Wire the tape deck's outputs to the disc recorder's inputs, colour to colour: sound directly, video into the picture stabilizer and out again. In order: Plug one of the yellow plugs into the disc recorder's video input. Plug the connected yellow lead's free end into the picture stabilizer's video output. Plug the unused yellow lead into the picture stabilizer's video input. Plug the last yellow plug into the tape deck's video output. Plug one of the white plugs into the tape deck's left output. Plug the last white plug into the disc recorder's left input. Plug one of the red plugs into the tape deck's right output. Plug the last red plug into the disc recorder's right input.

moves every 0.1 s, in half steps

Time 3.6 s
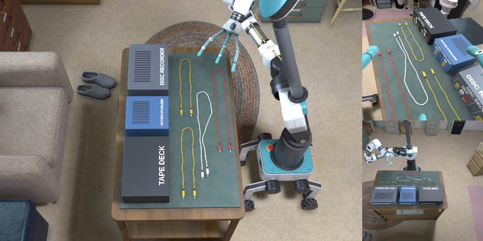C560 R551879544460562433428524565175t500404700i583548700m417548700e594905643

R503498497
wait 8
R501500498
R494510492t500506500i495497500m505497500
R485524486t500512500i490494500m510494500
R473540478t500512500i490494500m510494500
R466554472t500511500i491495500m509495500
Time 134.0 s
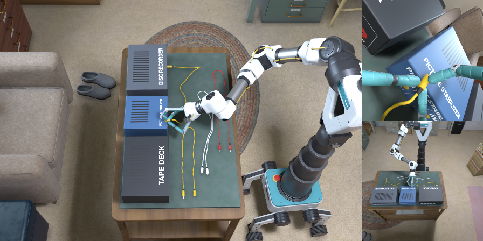C560 R490926490423564500468461587013t500489666i515508666m490505666e609884555

R530474498500500516500t500504498m505497497
R552486500499500525500t500506497i495497498m507496497
R577506500500500531500e578530534
R578538503501500535500i495497498e588538526
R558572501501500534500t500506497i494497497m506494496e581542508
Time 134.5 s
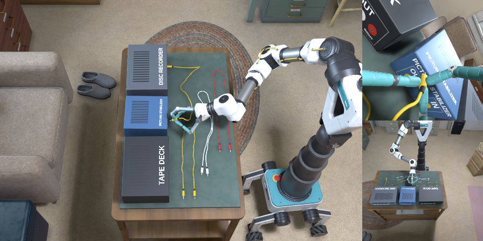C560 R500924490413549500476457587008t500490665i511506666m493505666e620889559

R532590503500500529500t500507496i492496496m507493495e563540490
R515586500501498521500t500506497i494497497m506494496
R509560498500498515500t500505498i495497498m505494498
R504532499
Rm505494497
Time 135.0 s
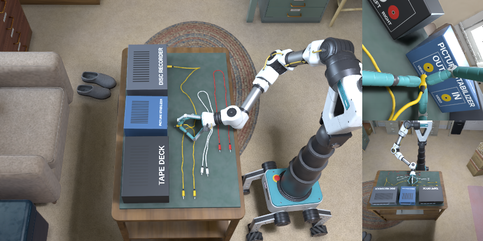C560 R503938491407536500482453586008t500490666i511506666m492505666e629895556

Ri495497497
hold
hold
R496498499499504502500
R490498499501508502500
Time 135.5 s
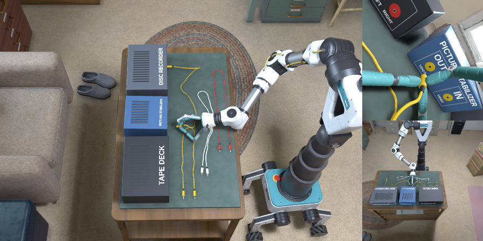C560 R503938491407536500482453587008t500490666i511506666m492504666e630896556

R482498499501514504500
R478496498501516504500
R478498498501516504500
R479498501501514504500
R482498499501510502500
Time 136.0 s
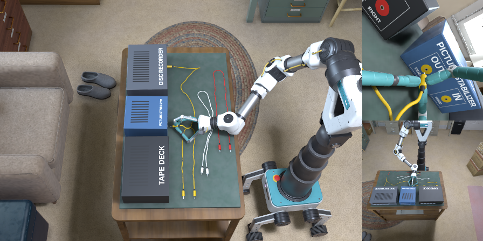C560 R498938492406533510493452588008t500490666i510506666m492504666e627899549

R484496500i496497497m504494496
hold
hold
R500498500
Rt500506497
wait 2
R499496498
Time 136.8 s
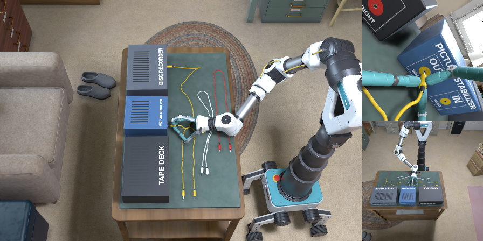C560 R496938492406533512495452588008t500490666i510505666m492504666e626899546

R497496497
R494496498
R494498498
Rt500507496i497497498m504494497
hold
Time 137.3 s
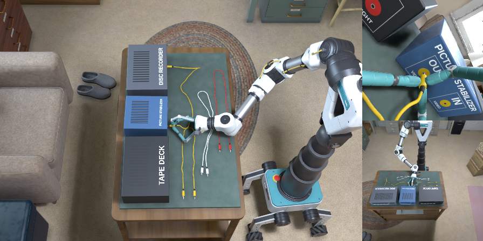C560 R495938492406533512495452588008t500490666i510505666m492504666e625899546

hold
R501496498
R499498498
hold
R499498498
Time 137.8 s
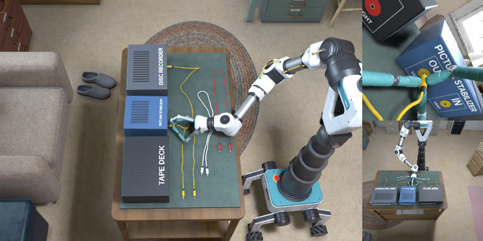C560 R495938492406533512495452588007t500491665i511506666m491503666e625899546

hold
Rt500507496i496496497m506494496
Ri495495496m508494495
Rt500509495i493494495m509493494
Rm508493495
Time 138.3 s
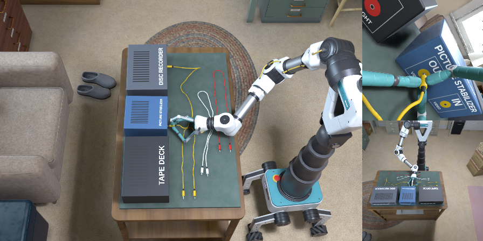C560 R495938492406533512495452588007t500491665i511505666m492503666e625899546

Rt500507497i495495497m507494497
Rt500505498i497496498m505495498
R499500498t500506497m505495497
R499502498t500507496i495495497m507494496
R498504499t500508496i494494496m508493495
